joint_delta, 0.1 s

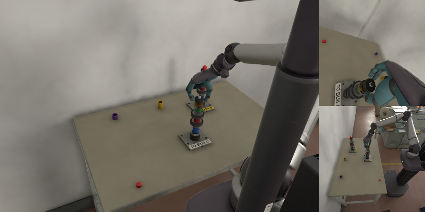R joints 62 50 63 88 -11 50 -66, 564 -93 996, 0 -1 -100, 56 83 -1, 40, tips 15 19 124, 24 75 125, 6 74 125, -10 40 66, -21 39 59. Torso joints 679. Camera -259 401 1605, 77 -29 -57, -35 -94 1

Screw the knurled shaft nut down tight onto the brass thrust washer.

R412617535316437806229499t500500500i500500500m500499500r500500499l500500500
